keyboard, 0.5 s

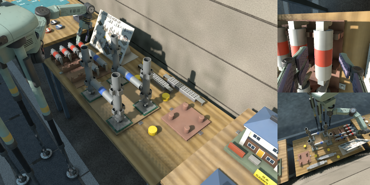R -441 982 1626, -30 92 -25, 72 39 58, 59. Base. Camera 1770, 0 69 72, 100 0 0

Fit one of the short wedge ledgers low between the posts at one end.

> a12 f37 s10 x40
